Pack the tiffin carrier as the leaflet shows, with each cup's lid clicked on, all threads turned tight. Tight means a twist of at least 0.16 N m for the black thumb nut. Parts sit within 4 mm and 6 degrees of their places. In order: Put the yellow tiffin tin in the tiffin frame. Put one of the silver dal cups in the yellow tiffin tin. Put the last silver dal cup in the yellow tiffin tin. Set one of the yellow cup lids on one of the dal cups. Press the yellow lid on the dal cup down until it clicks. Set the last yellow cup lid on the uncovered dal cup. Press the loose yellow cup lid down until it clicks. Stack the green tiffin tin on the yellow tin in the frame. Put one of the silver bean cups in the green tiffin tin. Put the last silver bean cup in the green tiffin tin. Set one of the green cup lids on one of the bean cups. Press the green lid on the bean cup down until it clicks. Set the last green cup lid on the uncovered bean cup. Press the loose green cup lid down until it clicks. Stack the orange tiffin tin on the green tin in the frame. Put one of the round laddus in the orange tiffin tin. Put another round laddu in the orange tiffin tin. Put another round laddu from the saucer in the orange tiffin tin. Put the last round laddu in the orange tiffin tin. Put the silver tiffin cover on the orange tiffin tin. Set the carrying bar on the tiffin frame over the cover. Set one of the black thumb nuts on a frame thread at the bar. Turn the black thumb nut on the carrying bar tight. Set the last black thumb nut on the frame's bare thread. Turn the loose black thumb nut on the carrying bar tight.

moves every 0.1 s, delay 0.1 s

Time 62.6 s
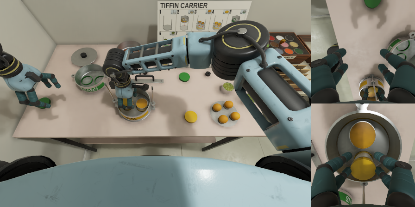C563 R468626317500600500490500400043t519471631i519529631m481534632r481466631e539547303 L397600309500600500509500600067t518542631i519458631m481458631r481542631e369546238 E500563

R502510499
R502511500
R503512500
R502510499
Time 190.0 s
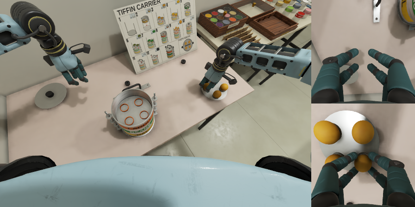C563 R562633342500600500427500431020t519482631i519518632m481518631r481483632e604550284 L421600329500600500540500409018t518518631i519483631m481483631r481517631e376541267 E500563

hold
hold
R500491499i500494498
R499483498
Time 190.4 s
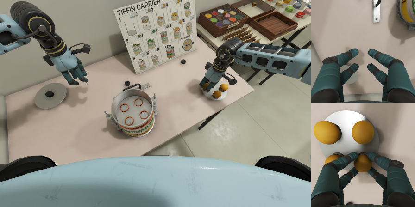C563 R562633342500600500427500431019t519482631i519517632m481517631r481483631e604550284 L421600329500600500540500409018t518518631i519483631m481483631r481517631e376541267 E500563

R494475495
R487471491500499499500
R475467485499497498500
R465464478499495498500
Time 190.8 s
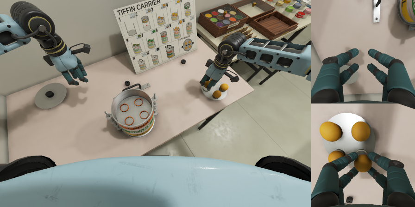C563 R559625340501600500428501431019t519482631i519517631m481517631r481483631e605547283 L421600329500600500540500409018t518518631i519483631m481483631r481517631e376541267 E500563

R457462473498494497500
R453461470498493496500e486482513
R450460469497492496500e479480518
R449461468497491495500
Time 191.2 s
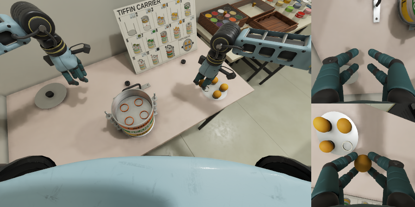C563 R548615333503600499432502427019t519482631i519517631m481517631r481483631e603543285 L421600329500600499540500409018t518518631i519483631m481483631r481517631e376541267 E500563

R449461467497490495500
R449461467497490495500
R448461467496490495500
R448462467496490496500
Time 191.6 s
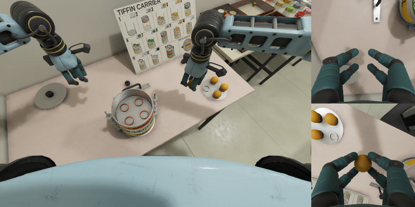C563 R529600322510599497441504419019t519482631i519517631m481517631r481483631e592535294 L421600329500600499540500409018t518518631i519483631m481483631r481517631e376541267 E500563

R448462467496490496500
R448462467496490496500
R447463467496490496500
R447465466496491496500
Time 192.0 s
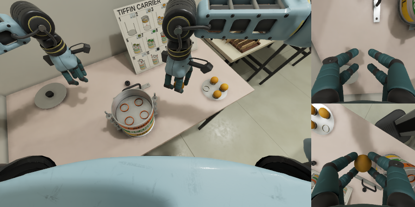C563 R512588312516599495450503413019t519482631i519517631m481517631r481483631e576529299 L421600329500600500540500409018t518518631i519483631m481483631r481517631e377541267 E500563

R447471466496491496500
R448478466496492496500
R453492469497494497500
R460506474497495498500
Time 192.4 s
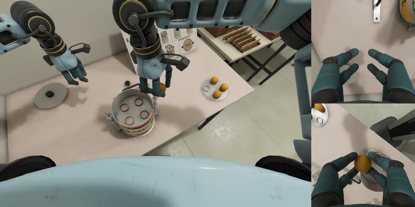C563 R495579301522597492459502409019t519482631i519517631m481517631r481483631e558524302 L422600329500600500540500409018t518518631i519483631m481483631r481517631e377541267 E500563

R472522481498496499500
R482534487498496500500
R490537493
R496532496
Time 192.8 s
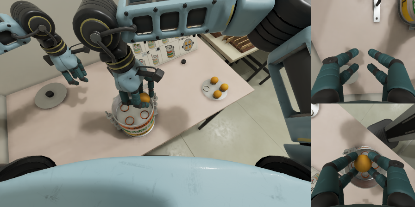C563 R486586295524597491464500407019t519482631i519517631m481517631r481483631e549528302 L422600329500600500540500409018t518518631i519483631m481483631r481517631e377541267 E500563

R499521498500499500500
Rm500497499
hold
hold
